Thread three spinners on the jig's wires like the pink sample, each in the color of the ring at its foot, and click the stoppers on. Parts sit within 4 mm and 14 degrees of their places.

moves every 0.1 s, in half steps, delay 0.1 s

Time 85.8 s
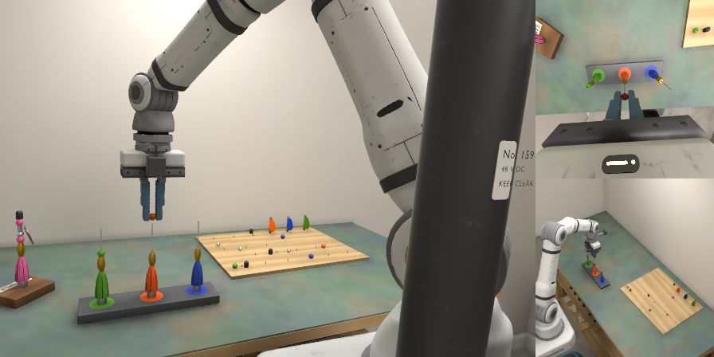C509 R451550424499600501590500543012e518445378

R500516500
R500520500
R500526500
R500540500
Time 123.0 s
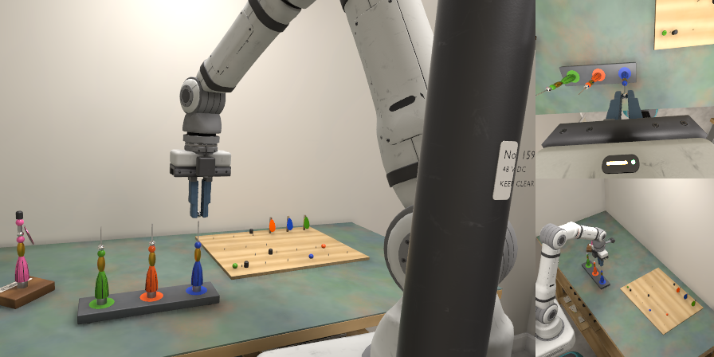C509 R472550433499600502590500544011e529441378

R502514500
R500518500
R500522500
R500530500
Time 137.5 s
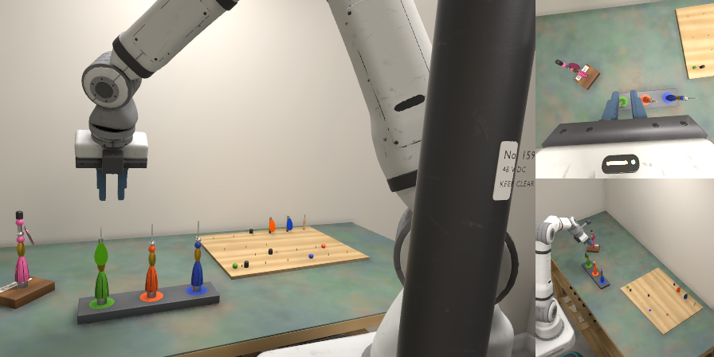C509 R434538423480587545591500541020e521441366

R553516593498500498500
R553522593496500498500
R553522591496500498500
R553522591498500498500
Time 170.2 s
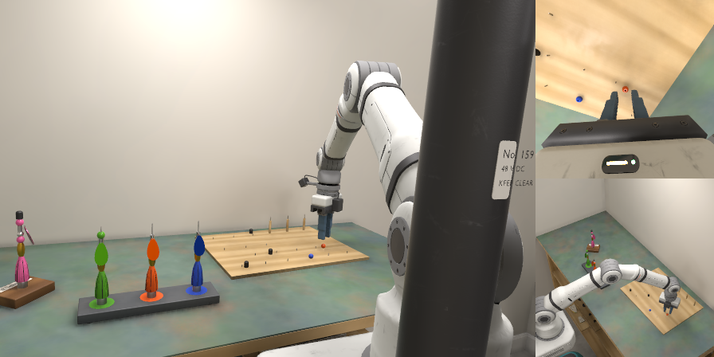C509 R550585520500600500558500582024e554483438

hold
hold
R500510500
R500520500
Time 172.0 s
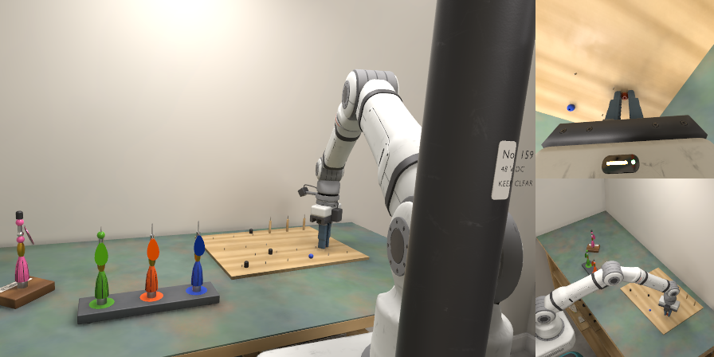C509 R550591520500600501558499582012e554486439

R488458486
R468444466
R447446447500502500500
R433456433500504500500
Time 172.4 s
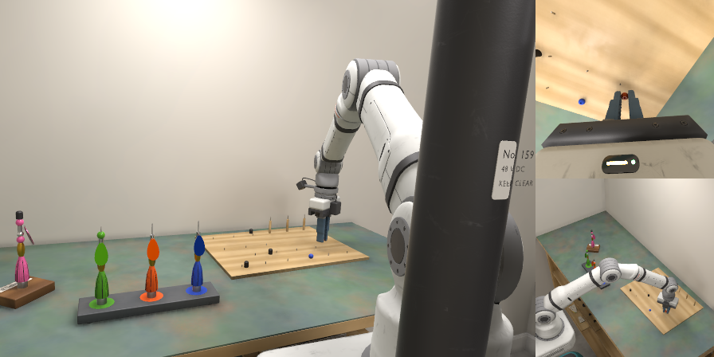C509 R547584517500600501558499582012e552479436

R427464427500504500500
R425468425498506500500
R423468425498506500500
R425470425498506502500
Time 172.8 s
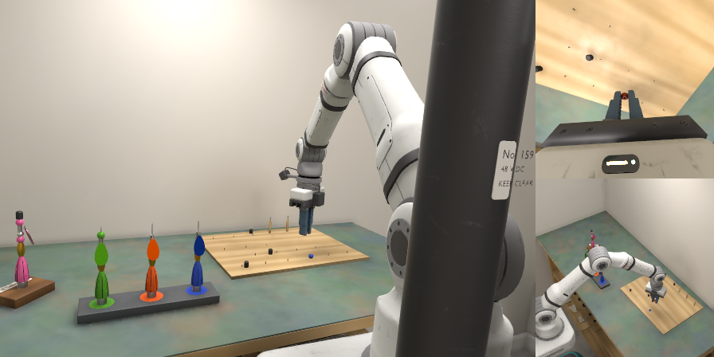C509 R532576502500600501560499580012e545466425

R425470425500506502500
R425470427500508500500
R425470425498506500500
R425470425498506500500
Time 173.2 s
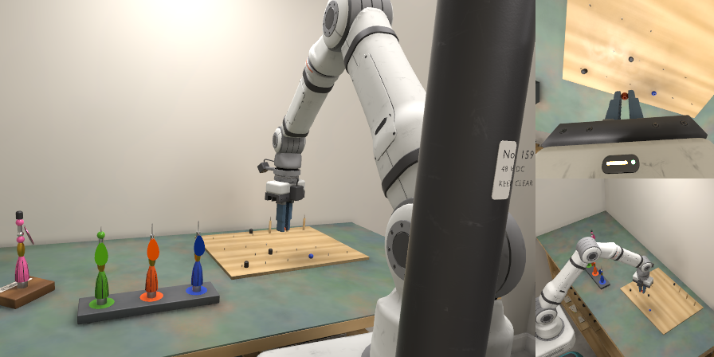C509 R516570486500600502564499577012e538457413

R425470425498506500500
R425468425500506500500
R425470425500506502500
R425470427498506502500
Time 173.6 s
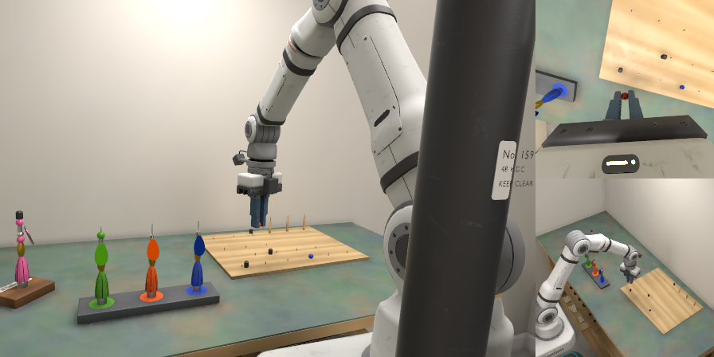C509 R499563471500600501568499574012e532450402

R425470427498506500500
R425470425498506500500
R425470425500506500500
R425470427500506502500
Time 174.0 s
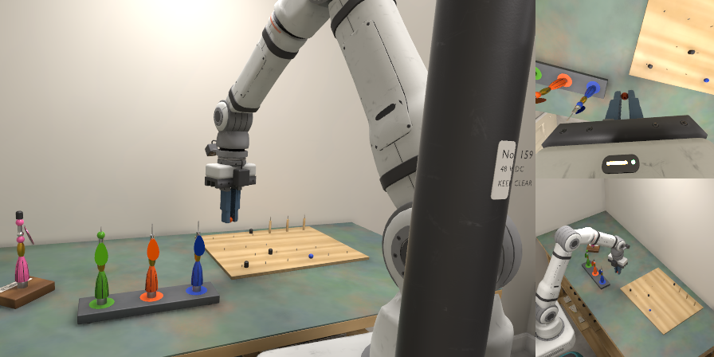C509 R483557455500600501571499570012e528446392

R425470427498506502500
R425470425498506500500
R425470425500506500500
R425474427
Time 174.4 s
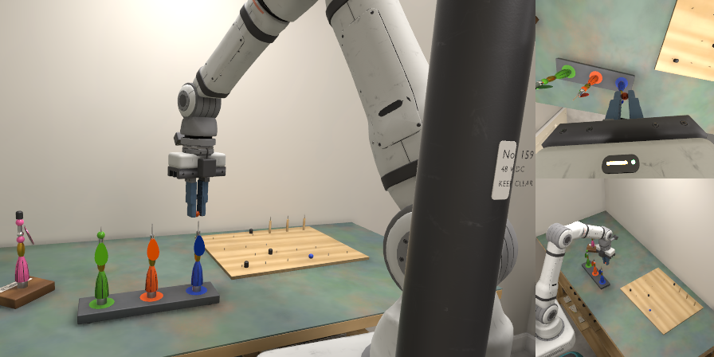C509 R467551439500600501574500567012e524444383

R431480433
R449498451
R470516470
R488516488
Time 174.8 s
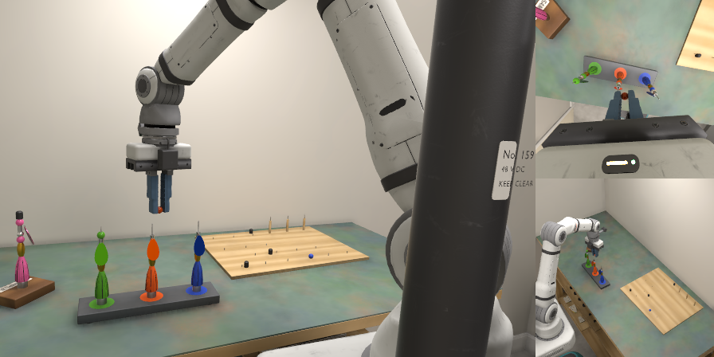C509 R453547425500600501575499566012e520444378

hold
hold
hold
R500506500
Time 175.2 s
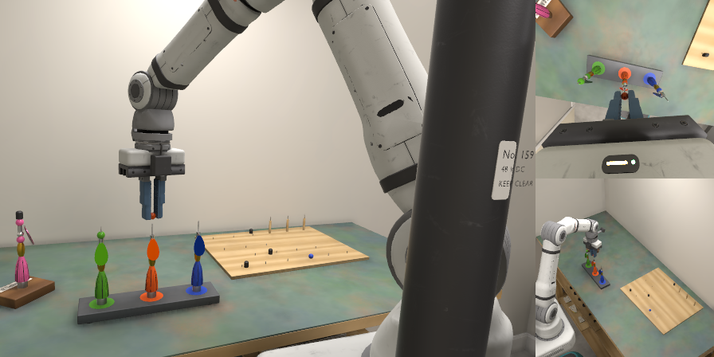C509 R451549424499600501575500566012e518445378

R500512498
R502514498
R502516500
R500520500
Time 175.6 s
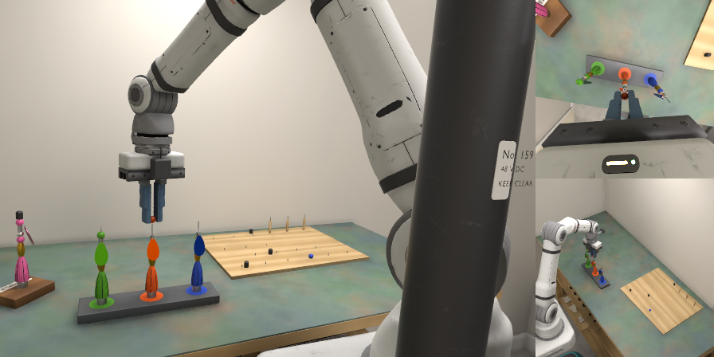C509 R451551424499600501575500566012e517445378

R498526500
R500522500
R500514500
hold
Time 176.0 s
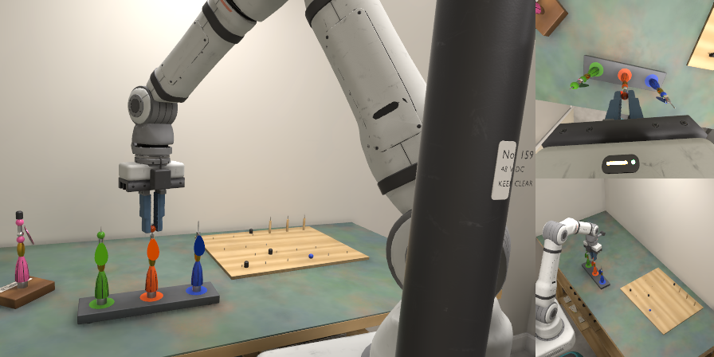C509 R451556424499600501575500566012e516446380

hold
hold
R502500500500500500512
hold
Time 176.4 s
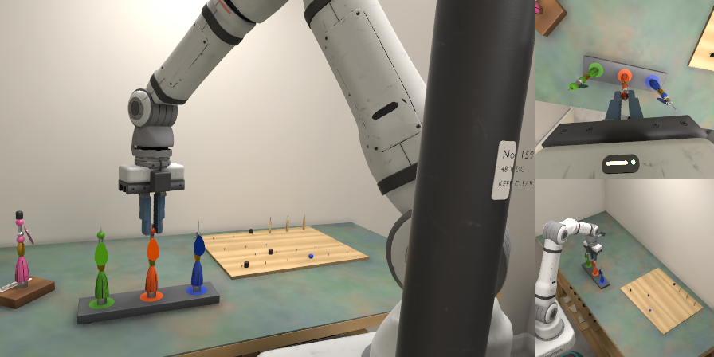C509 R451557424499600501575500566012e515447380

hold
hold
hold
hold
R500476500
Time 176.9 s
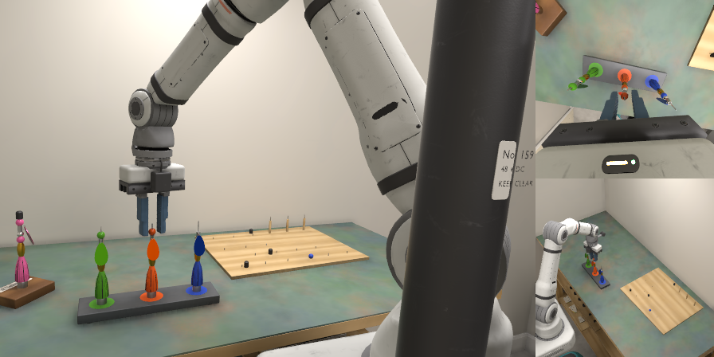C509 R451557424499600501575500566024e515446380

R502452502
R508426508
R520418518
R547446539500496500500
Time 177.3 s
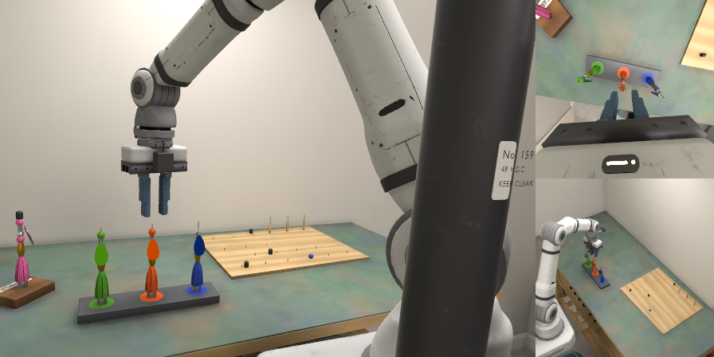C509 R452545425499600501575500566024e519444378

R571484559500490500500
R581518569500486500500
R581532569500482500500
R579538567500480498500
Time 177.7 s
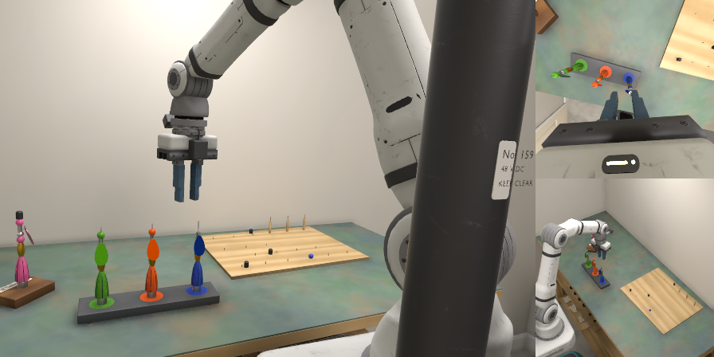C509 R467543437499600501570500572024e527442379

R579540569500480498500
R579540569500480500500
R581538567500480500500
R581538567502480498500
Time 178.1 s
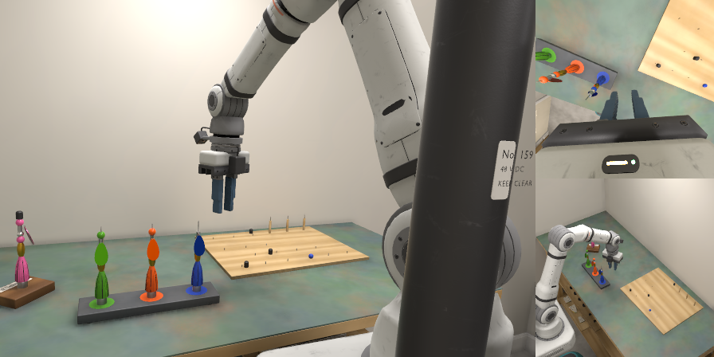C509 R484551451499600500558501581024e530443387

R579538567502480498500
R579540567502480500500
R581538569500482500500
R581538567500482498500
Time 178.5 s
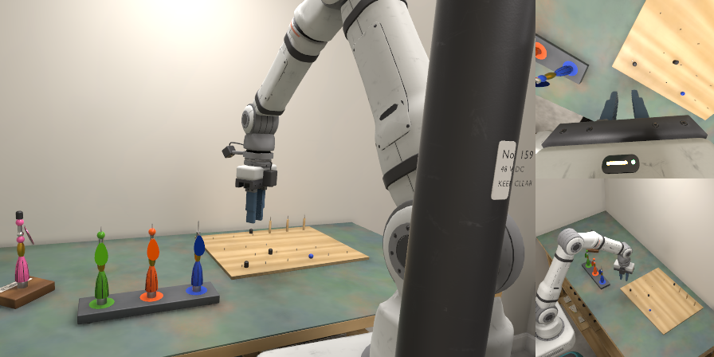C509 R501560466499600501546500589024e534446396

R579538567502480498500
R579540567502480500500
R579538569502480500500
R579540569500482500500
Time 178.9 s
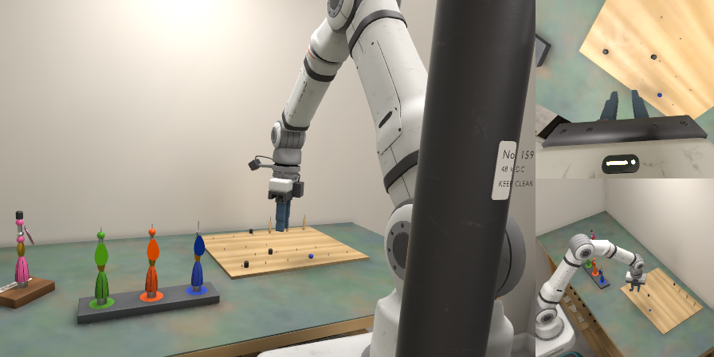C509 R519568480499600500532500595024e539452408

R577540567500484500500
R573548561502488500500
R563556553502492498500
R540556533
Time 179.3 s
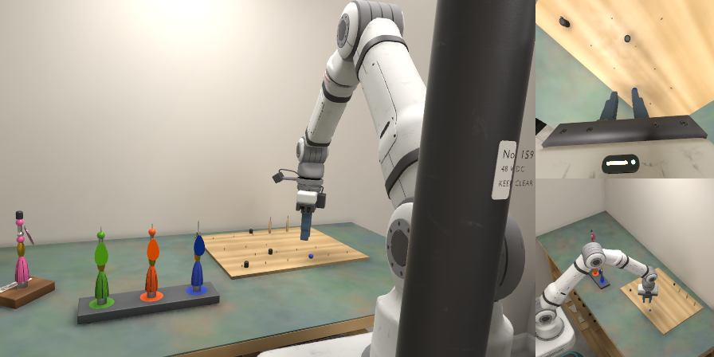C509 R535578493499600500522500598024e546461420

R518546516
R504526504
hold
hold
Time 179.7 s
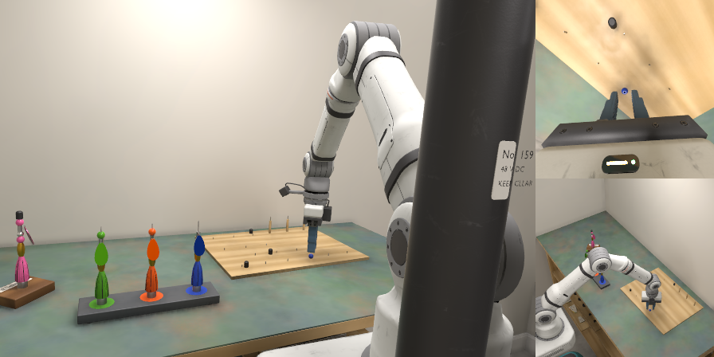C509 R539586497500600501521499598024e548467426

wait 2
R500510500
R500520500
R500524500
R500520500
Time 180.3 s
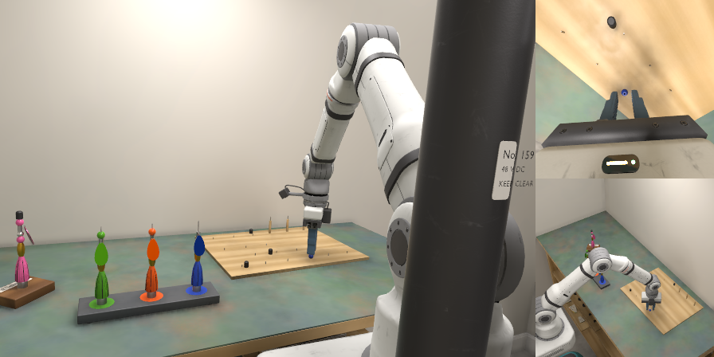C509 R539588497500600501521499598024e548468427

R500512500
R500506500
hold
hold
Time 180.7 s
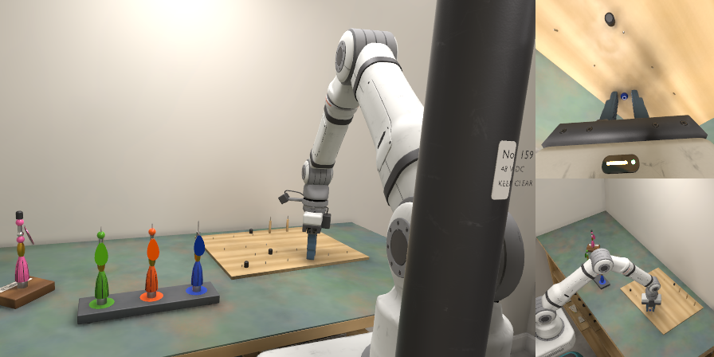C509 R539591497500600501521499598024e548470428

R502500498500500500476
hold
R500500500
hold
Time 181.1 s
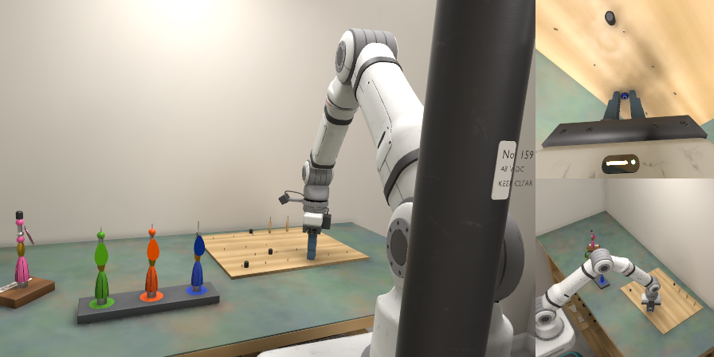C509 R539591497500600501521499598014e548470428

hold
hold
R496478496
R488456488
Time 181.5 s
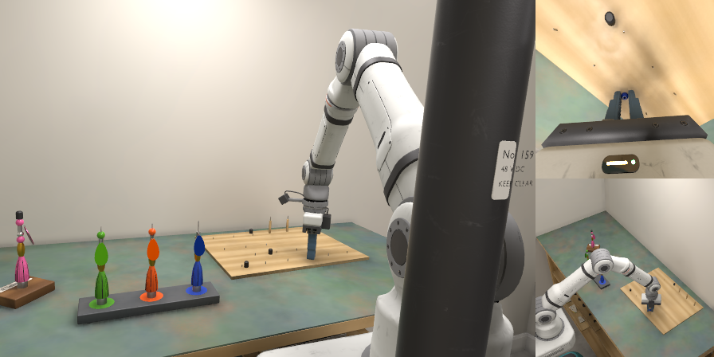C509 R539591497500600501521499598013e548470428

R468440468500506500500
R447438447500512500500
R433442433500518500500
R427450427498522500500
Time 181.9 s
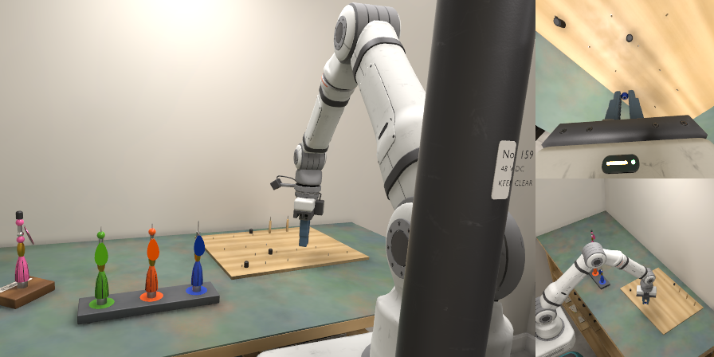C509 R530579489500600502527498596013e545462420

R425456427498524502500
R425456427498526502500
R425454427500526500500
R425456427500526500500
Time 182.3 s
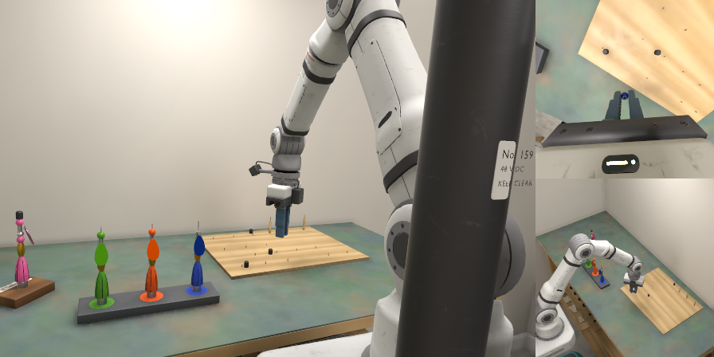C509 R514569473500600501544499590013e539452407

R423456427498526500500
R425456427498526500500
R425456427498524500500
R425456427500524502500
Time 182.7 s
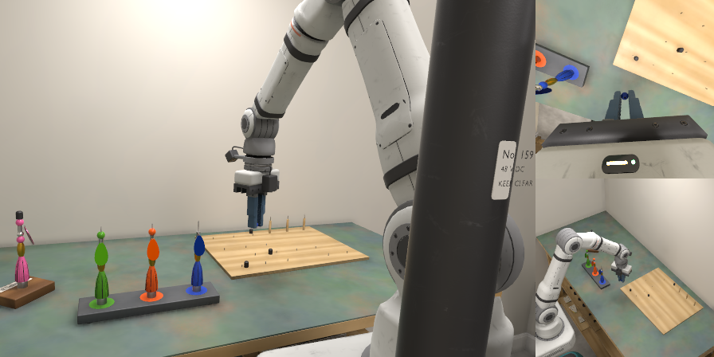C509 R498560458500600501560499580013e534446394

R425456427500524502500
R425456427498524500500
R425458429498518500500
R429466433498510502500
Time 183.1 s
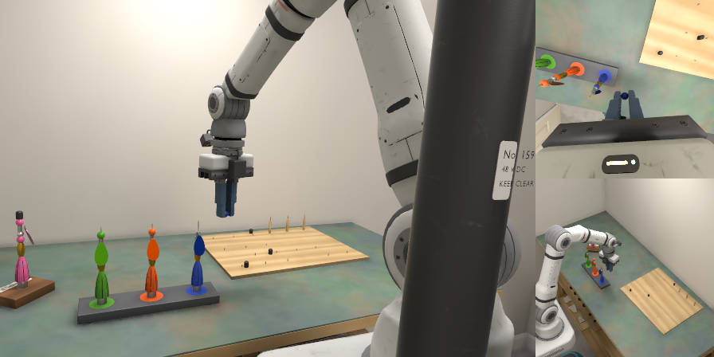C509 R482550443500600501573499568013e532442383

R447488449500504502500
R468508468
R486514488
R496506496498500500500
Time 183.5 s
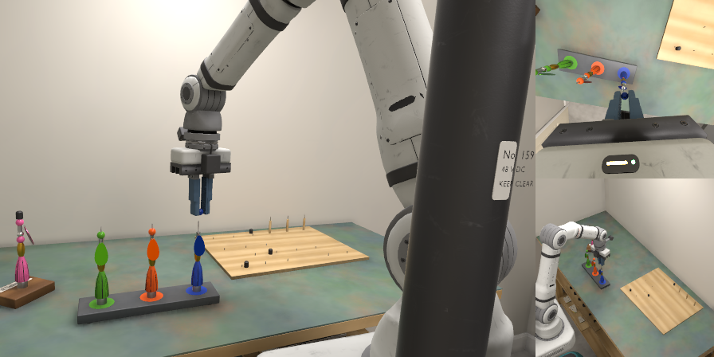C509 R472549433499600501575500566013e529441378

hold
hold
R500506500
R502512500
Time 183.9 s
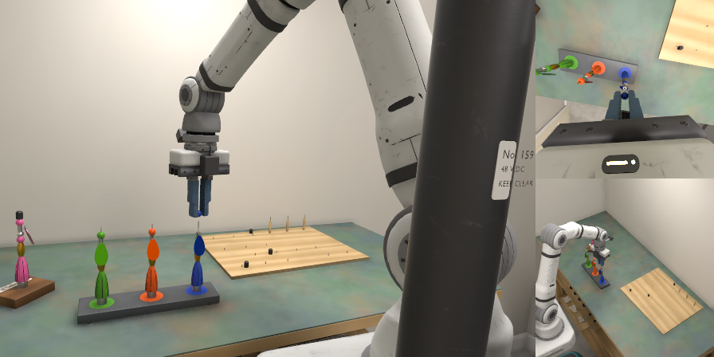C509 R471549433499600500575500566013e529441379

R502514500
R500516500
R500520500
R500526500
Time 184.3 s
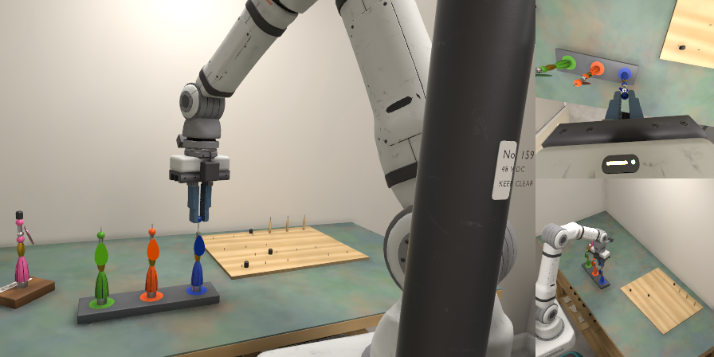C509 R472553433499600500575500566013e528441380

R500522500
R500514500
hold
hold
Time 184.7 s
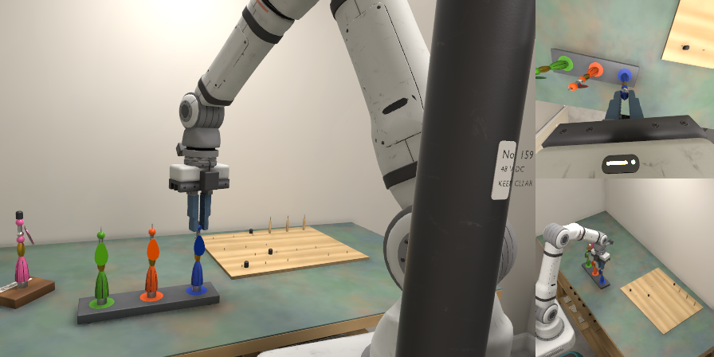C509 R472557433499600500575500566013e526443381

hold
R500500500500500500511
hold
hold
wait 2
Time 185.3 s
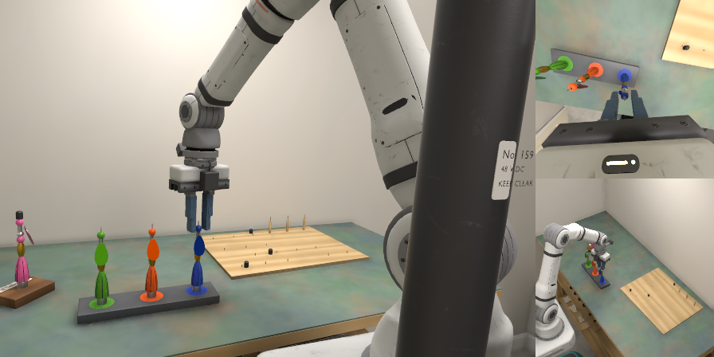C509 R472557433499600500575500566024e526443381

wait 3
R500478500
R502454500
R506430506
R512422520500504500500
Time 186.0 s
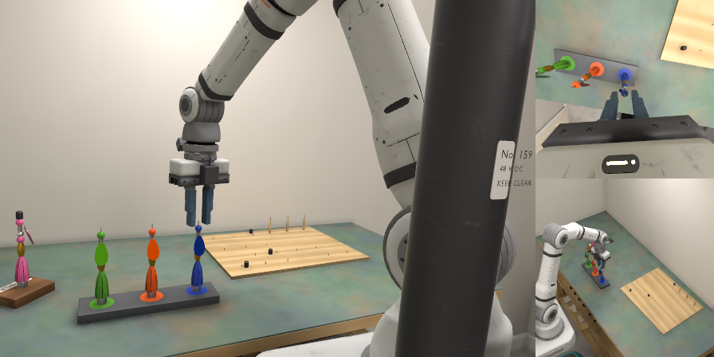C509 R472552433499600500575500566024e528441380

R525450550500512498500
R541492575498522498500
R545528585498530500500
R545542581500534500500
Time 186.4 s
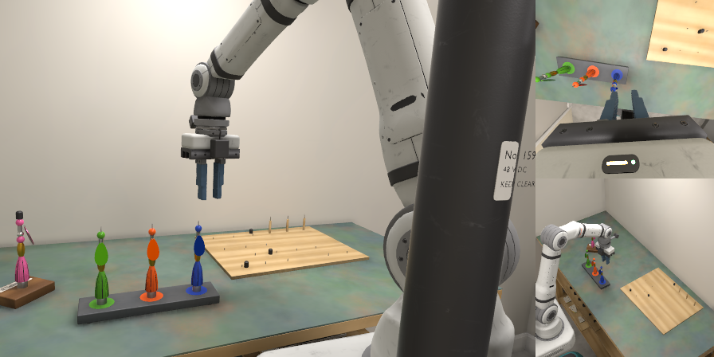C509 R477542442500600500581500559024e531441381

R543546575502536500500
R543548575502538500500
R543548577502538500500
R543546577502536500500
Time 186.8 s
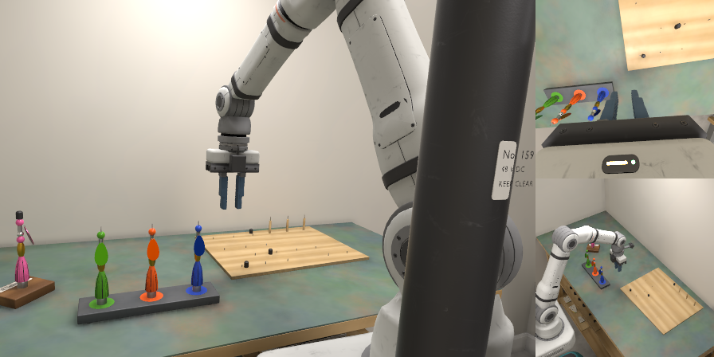C509 R487552459499600500593501536024e531446392

R543546575502536500500
R543546575500538500500
R543546575500538500500
R543548577502536500500
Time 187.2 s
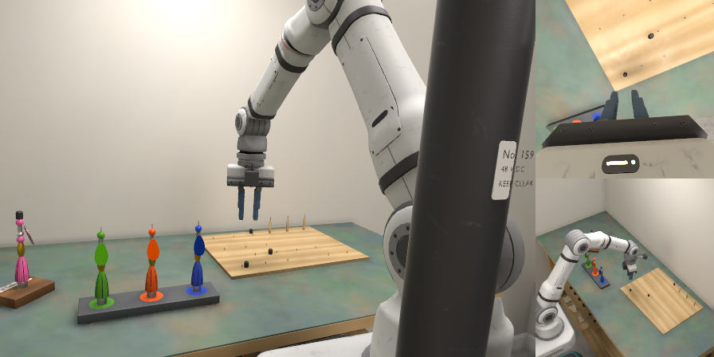C509 R496562475499600500600501509024e531453405

R543548577502536498500
R543550575502534498500
R539558569502524500500
R533564560502516500500
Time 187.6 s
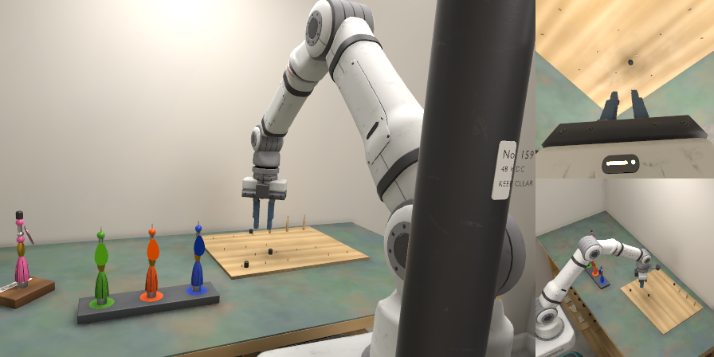C509 R505572492500600500598500483024e533463418

R521558538
R510546518
R504524504
R500508500
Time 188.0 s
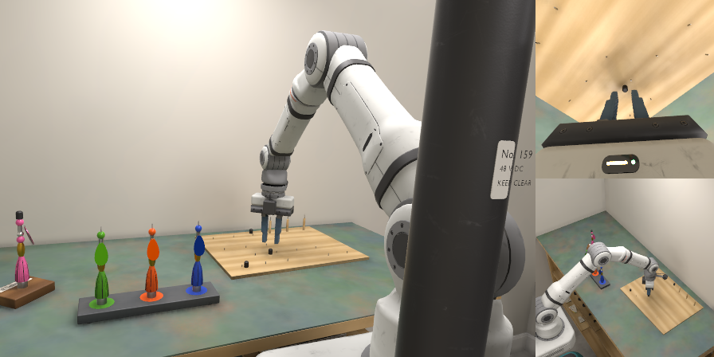C509 R510584501500600501597500476024e533473427

hold
hold
R500512498
R500522498
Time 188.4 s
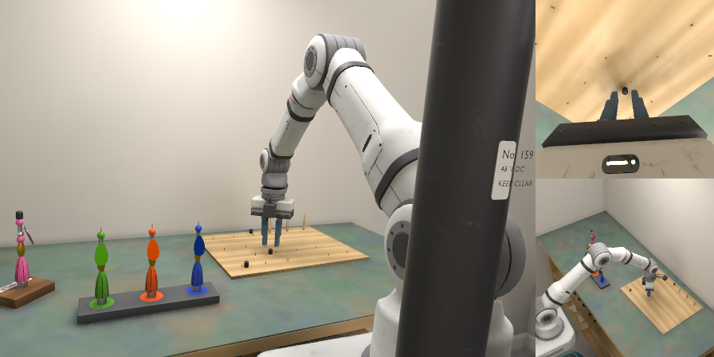C509 R510585501500600501597500476024e533473428

R500526500
R500520500
R500514500
R500508500
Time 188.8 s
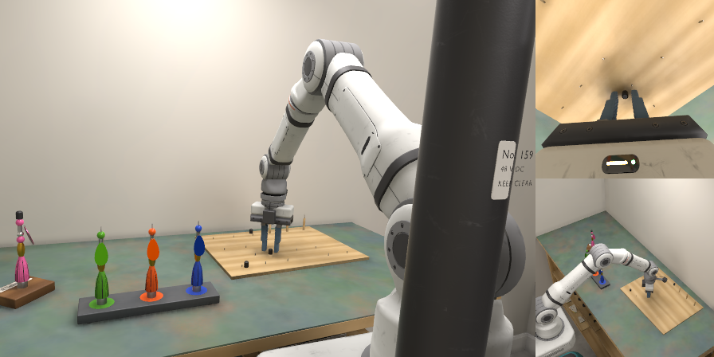C509 R510590501500600501597500476024e533475429

hold
hold
R500500498500500500476
hold
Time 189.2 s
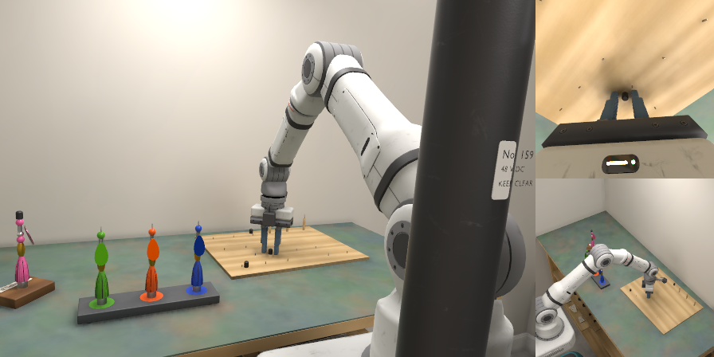C509 R510591501500600501597500476024e533476430

hold
hold
hold
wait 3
R496478496
